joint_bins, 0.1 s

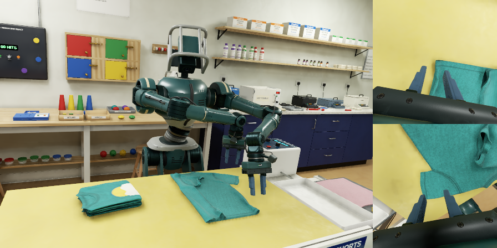R joints 89 -13 -99 82 -87 80 -61, 333 160 908, -4 1 -100, -42 -91 1, 39. L joints 82 29 -95 82 -113 68 -124, 589 133 879, 35 -2 -94, -5 -100 0, 37. Torso joints 396. Base. Camera 1376 -528 1368, -90 37 -23, 37 93 8

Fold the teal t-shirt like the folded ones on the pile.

122 120 125 113 127 125 123 90 126 126 127 125 127 126 127 86 128 128 128 128
